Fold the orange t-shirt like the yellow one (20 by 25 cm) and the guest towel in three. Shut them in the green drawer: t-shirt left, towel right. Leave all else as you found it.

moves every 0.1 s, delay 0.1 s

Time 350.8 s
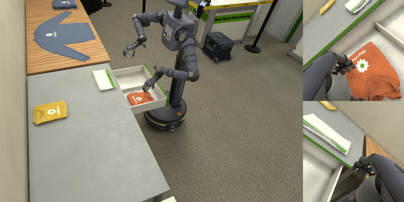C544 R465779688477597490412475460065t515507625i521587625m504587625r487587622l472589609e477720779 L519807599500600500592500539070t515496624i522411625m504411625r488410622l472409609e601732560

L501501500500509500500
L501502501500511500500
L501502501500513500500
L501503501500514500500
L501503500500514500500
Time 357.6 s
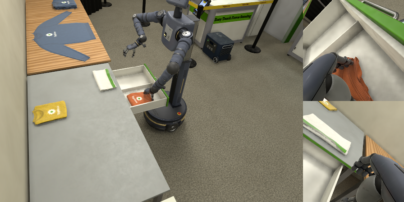C544 R465779688477597490412475460065t515507625i521587625m504587625r487587622l472589609e477720779 L525836603500600500540500409096t516514622i521396625m504393625r488392621l472398604e559717558

Lt501497501i501500500m501500500
Lt502496501i500501500r500502500
Lt501495501m500501500
Lt501495501m500501500r500502500
Lt501496501m500501500
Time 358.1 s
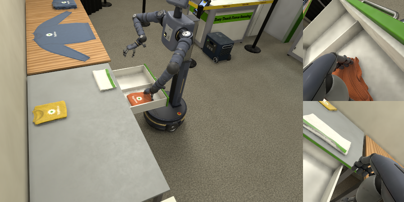C544 R465779688477597490412475460065t515507625i521587625m504587625r487587622l472589609e477720779 L524836603500600500540500409096t517512622i521395624m504392625r488392621l472397603e559717558

Lt500497501m500501500r500502501
L500502500t499497501m500501500r500502501
Lt502498500m500501500r500503501
Lt499497500m500501500
Lt502498501m500501501r499503500
Lt497497501m500501501
Lt501498501
Lt499498500m500501500
Lt502498500
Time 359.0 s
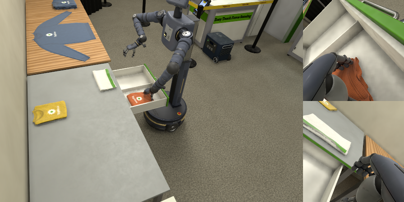C544 R465779688477597490412475460065t515507625i521587625m504587625r487587622l472589609e477720779 L524836603500600500540500409096t517509622i521395624m504394626r487394621l472397603e559717558

Lt498498500m500501500
Lt501498501
Lt497498501r500501501
Lt501498501
Lt498498500m501501500
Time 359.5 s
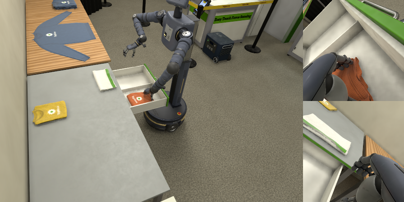C544 R465779688477597490412475460065t515507625i521587625m504587625r487587622l472589609e477720779 L524836603500600500540500409096t516509622i521395624m504394625r487394622l472397603e559717558

Lt502498500
Lt498498500r501501500
Lt501498501
Lt497498501
Lt501498501
Lt498498501
